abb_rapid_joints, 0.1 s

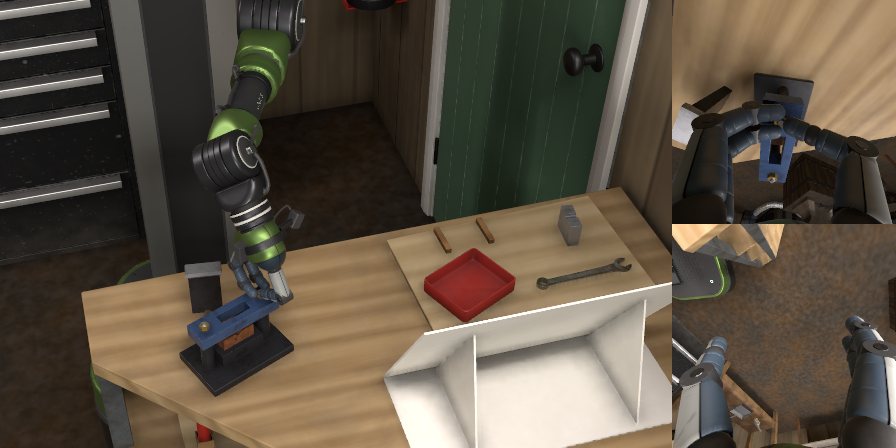R joints -2 55 20 1 -115 2, 660 -198 185, 0 0 -100, 100 0 0, 126, tips 0 -75 146, 12 74 147, -12 74 147. L joints -3 5 87 -31 -67 -124, 544 244 99, 0 -1 -100, 69 72 -1, 0, tips 0 8 126, 12 -8 130, -12 -8 131. Torso joints 828. Base. Camera 1667 448 1285, -74 -6 -67, -8 100 0
T_ROB_R: MoveAbsJ [-2.0,54.9,19.9,1.4,-114.8,2.1], vmax, fine, tool0;
T_ROB_R: g_MoveTo 126.1;
T_ROB_R: Set_thumb [0.0,-74.9,145.6];
T_ROB_R: Set_index [11.5,73.6,146.7];
T_ROB_R: Set_middle [-11.5,73.6,146.7];
T_ROB_L: MoveAbsJ [-3.5,4.8,87.2,-31.5,-67.1,-124.2], vmax, fine, tool0;
T_ROB_L: g_MoveTo 0.0;
T_ROB_L: Set_thumb [0.0,7.8,126.0];
T_ROB_L: Set_index [11.5,-7.9,129.8];
T_ROB_L: Set_middle [-11.5,-8.5,131.1];
Set_torso [828.2];
Set_base [0.0,0.0,0.0];

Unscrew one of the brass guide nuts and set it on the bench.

T_ROB_R: MoveAbsJ [-2.0,55.3,19.2,1.4,-114.4,2.1], vmax, fine, tool0;
T_ROB_L: MoveAbsJ [-5.7,10.5,79.8,-39.7,-86.5,-94.5], vmax, fine, tool0;
T_ROB_L: Set_thumb [0.0,9.4,128.6];
T_ROB_L: Set_index [11.5,-7.1,128.6];
T_ROB_L: Set_middle [-11.5,-5.5,127.8];
Set_base [0.0,-0.1,0.0];
